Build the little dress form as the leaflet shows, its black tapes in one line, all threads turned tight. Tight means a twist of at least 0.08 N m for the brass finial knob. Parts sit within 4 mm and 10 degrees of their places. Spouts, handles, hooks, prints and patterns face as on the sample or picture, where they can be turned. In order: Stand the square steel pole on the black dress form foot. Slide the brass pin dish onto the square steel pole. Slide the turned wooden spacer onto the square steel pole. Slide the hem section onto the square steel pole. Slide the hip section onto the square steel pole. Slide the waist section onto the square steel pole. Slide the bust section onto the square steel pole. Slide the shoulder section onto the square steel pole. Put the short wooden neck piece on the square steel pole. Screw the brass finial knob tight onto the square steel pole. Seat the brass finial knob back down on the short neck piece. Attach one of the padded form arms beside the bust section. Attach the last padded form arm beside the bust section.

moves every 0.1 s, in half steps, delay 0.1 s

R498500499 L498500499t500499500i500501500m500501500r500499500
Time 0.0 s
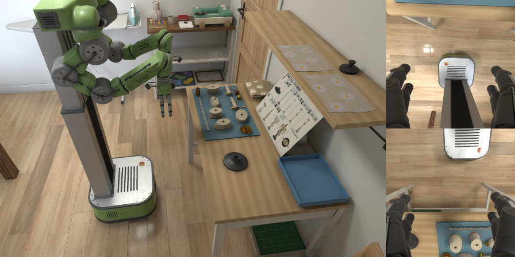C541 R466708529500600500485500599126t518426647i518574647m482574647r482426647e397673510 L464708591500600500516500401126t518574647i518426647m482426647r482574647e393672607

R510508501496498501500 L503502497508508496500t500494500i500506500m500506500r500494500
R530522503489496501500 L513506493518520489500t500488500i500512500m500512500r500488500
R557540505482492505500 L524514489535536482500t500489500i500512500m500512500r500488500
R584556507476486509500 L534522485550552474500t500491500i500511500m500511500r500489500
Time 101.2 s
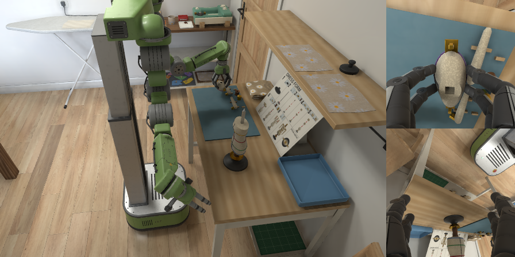C541 R500731407530585542425494566126t518426647i518574647m482574647r482426647e469667457 L548740628502600493596500529044t519530646i518470646m482471646r482530646e476693605

hold
hold
hold
hold
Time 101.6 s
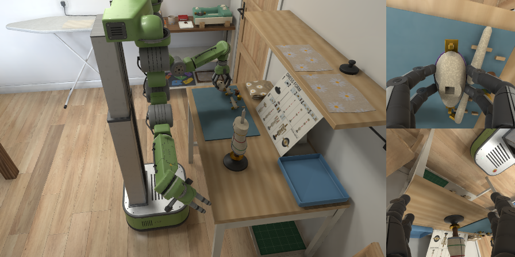C541 R501730409530586542425494566126t518426647i518574647m482574647r482426647e469667457 L548741629502600493596500529044t519530646i518470646m482471646r482530646e477693605

hold
hold
L505488478
L516478457499502502500
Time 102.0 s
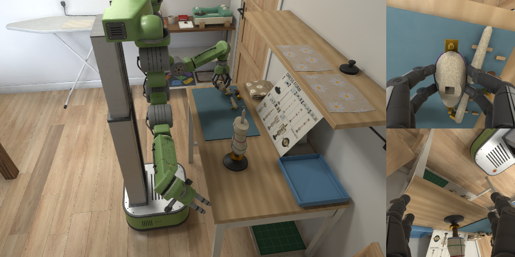C541 R501731408530586542425494566126t518426647i518574647m482574647r482426647e469667457 L548741628502600493596500529044t519530646i518470646m482471646r482530646e477693605

L525464428497504501500
L527454408497506501500
L529446394497506501500
L528442389497504501500
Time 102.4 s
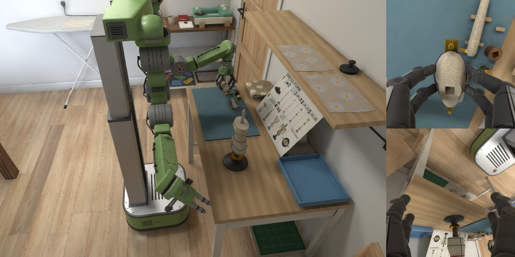C541 R501731408530586542425494566126t518426647i518574647m482574647r482426647e469667457 L554733612501600493597501526044t519530646i518470646m482471646r482530646e479690601

L529440388496504501500
L528440389496504501500
L526438391496504501500
L523438392
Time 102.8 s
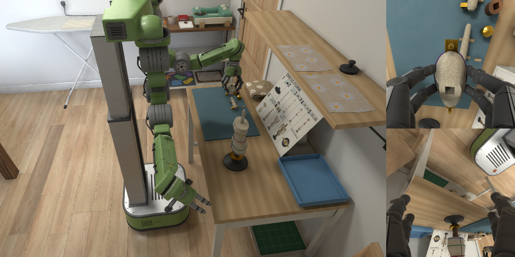C541 R501731408530586542425494566126t518426647i518574647m482574647r482426647e469667457 L560720588500600491597502523044t519530646i518470646m482471646r482530646e485682594

L522438390496502499500
L518438390496504499500
L516436390496504501500
L516432390496502501500
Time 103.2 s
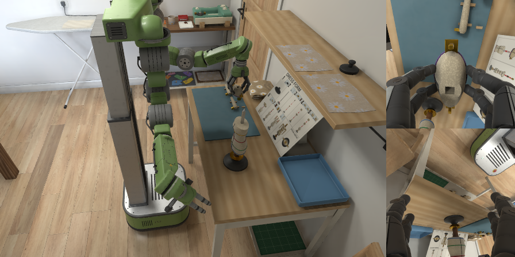C541 R501731408530586542425494566126t518426647i518574647m482574647r482426647e469667457 L565707564500599490598502521044t519530646i518470646m482471646r482530646e492672586

L513432393
L510432394496502499500
L506432393
L504430392496502501500
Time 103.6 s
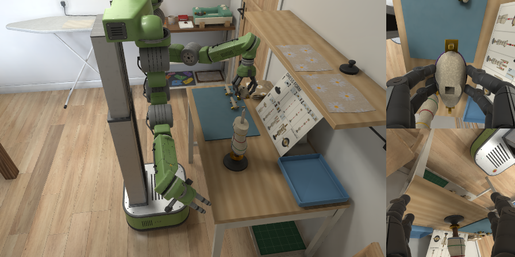C541 R501731408530586542425494566126t518426647i518574647m482574647r482426647e469667457 L568694541499599488598503520044t519530646i518470646m482471646r482530646e499659575

L500428393
L496428392497502501500
L490430392
L484432392500502500500
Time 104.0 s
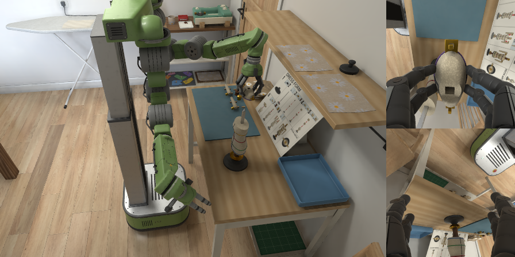C541 R501731408530586542425494566126t518426647i518574647m482574647r482426647e469667457 L568679517497599487598505519044t519530646i518470646m482471646r482530646e505644563

L475438392502504501500
L468444389502504501500
L459454391504504501500e498448426
Re501502496 L452466399504504499500e491456430
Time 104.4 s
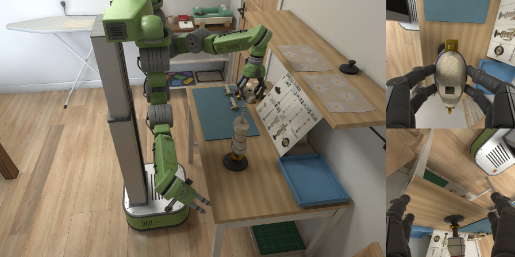C541 R501731408530586542425494566126t518426647i518574647m482574647r482426647e469667457 L563667494496599489598506516044t519530646i518470646m482471646r482530646e507629549

L459492424503504497500
L471512453501504496500
L485516483501502498500
hold
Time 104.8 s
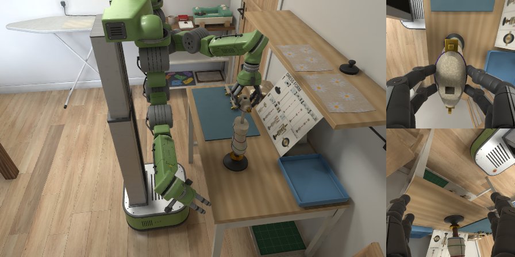C541 R501731408530586542425494566126t518426647i518574647m482574647r482426647e469667457 L555666479497600493599504514043t519530646i518470646m482471646r482530646e505624538

hold
L497498503
L496500501
L499504502
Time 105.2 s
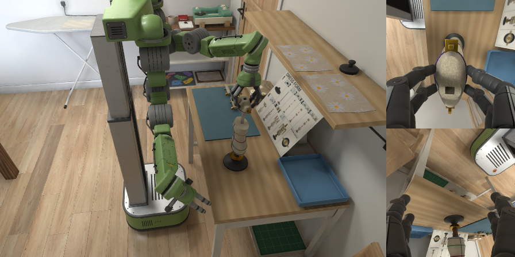C541 R501731408530586542425494566126t518426647i518574647m482574647r482426647e469667457 L556667479497600493599504514043t519530646i518470646m482471646r482530646e504624537

L503508505499500502500
L504516508
L500524506
L496528505
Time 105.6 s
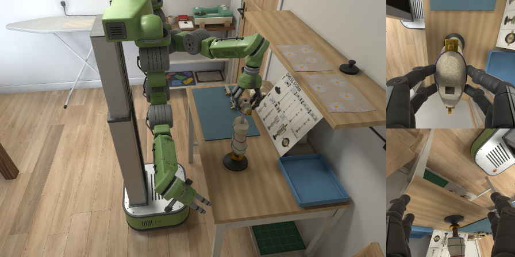C541 R501731408530586542425494566126t518426647i518574647m482574647r482426647e469667457 L556670479496600493599505514043t519530646i518470646m482471646r482530646e505625537

L495530503
L495534503
L495542503
L497552503
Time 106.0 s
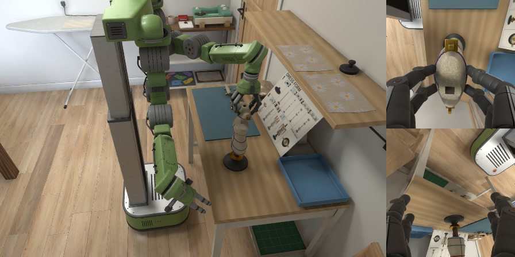C541 R501731408530586542425494566126t518426647i518574647m482574647r482426647e469667457 L556677480496600492599505514043t519530646i518470646m482471646r482530646e505631537

L497560503
L497552503
L497534503
L497516503
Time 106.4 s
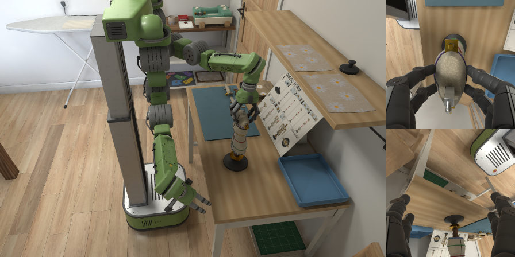C541 R501731408530586542425494566126t518426647i518574647m482574647r482426647e469667457 L556688479496600492599505514043t519530646i518470646m482471646r482530646e505639538

hold
hold
hold
hold
L494500505
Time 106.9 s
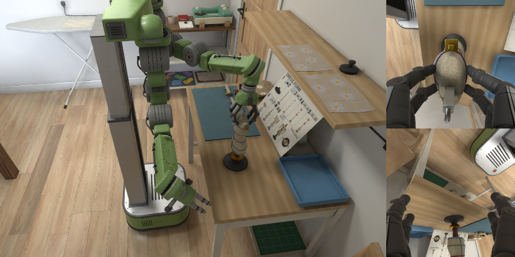C541 R501731408530586542425494566126t518426647i518574647m482574647r482426647e469667457 L556690480496600492599505514043t519530646i518470646m482471646r482530646e505640538

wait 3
Lt500493498i500510498m500509498r500491498
Lt500498500i500503500m500503500r500497500
Lt500501500i500499500m500499500r500501500
Lt500501500i500499500m500499500r500501500
Lt500502500i500498500m500498500r500502500
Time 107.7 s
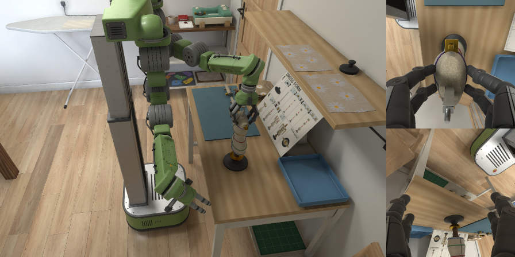C541 R501731408530586542425494566126t518426647i518574647m482574647r482426647e469667457 L556690480496600492599505514045t519531646i518469647m482470646r482531647e504641538

Lt500502500i500498500m500498500r500502500
L497498503t500506500i500494500m500494500r500506500
Lt500511500i500489500m500488500r500511500
hold
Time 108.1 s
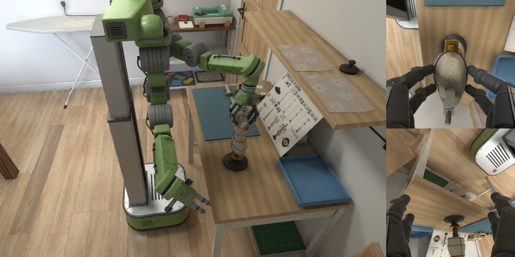C541 R501731408530586542425494566126t518426647i518574647m482574647r482426647e469667457 L556690480496600492599505514051t519534646i518466647m482467646r482534646e504641538

Lr500507500
hold
hold
L497494503i500499500
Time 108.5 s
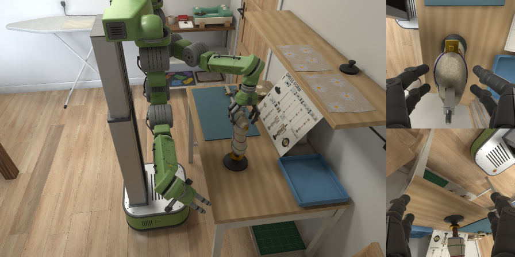C541 R501731408530586542425494566126t518426647i518574647m482574647r482426647e469667457 L556690480496600492599505514070t519543646i518457647m482457646r482543647e504641538

L495474509
L495452517t500497500i500503500m500503500r500497500
L494430525t500491500i500509500m500509500r500492500
L494424534500498500500t500488500i500512500m500512500r500488500
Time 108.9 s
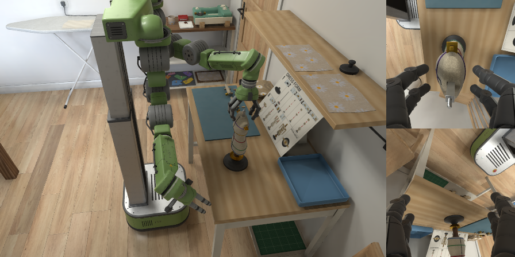C541 R501731408530586542425494566126t518426647i518574647m482574647r482426647e469667457 L556683482496600492599505514068t519542646i518458647m482458646r482542647e504639539

L503438551500492500500t500488500i500512500m500512500r500488500
L513466571501486503500t500488500i500512500m500512500r500488500
L523502595501478503500t500497499i500505499m500505499r500495499
L528530610502472501500t500487497i500519495m500519495r500481495e501544563
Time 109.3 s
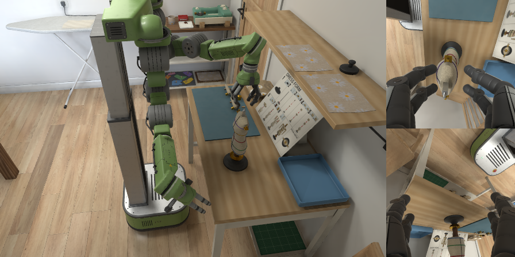C541 R501731408530586542425494566126t518426647i518574647m482574647r482426647e469667457 L558673493496600492598505521039t519527646i518471647m482472646r482529647e504633545

Re501502498 L529548616502468501500t500497500i500503500m500503500r500497500e499558563
L527552615502466501500t500494499i500509498m500509498r500491498
L523552612503464499500t500485495i500521492m500521492r500479492
L520556611503464499500t500502501i500497501m500497501r500503501e486542558
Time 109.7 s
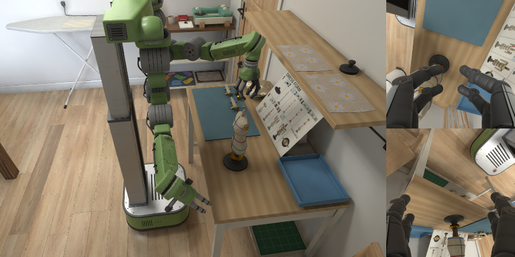C541 R501731408530586542425494566126t518426647i518574647m482574647r482426647e469668457 L565683517499600491590505543023t519521645i518481645m482481644r482519645e503644559

L515558612504464499500m500492503r500508503
L513560611504464499500
L511562610504464499500i500493502
L511560612505464497500m500497501
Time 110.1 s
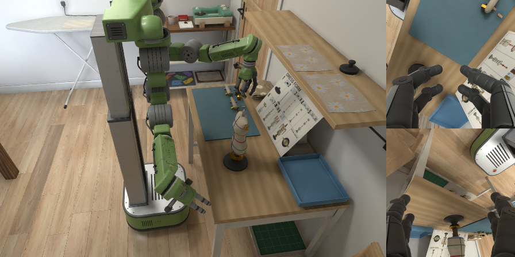C541 R501731408530586542425494566126t518426647i518574647m482574647r482426647e469667457 L569695540501600493575503566028t519523646i518478646m482478646r482522646e500653571

L511558612505464497500
L508558614504464499500
L506556613504464499500
L506556613504464499500
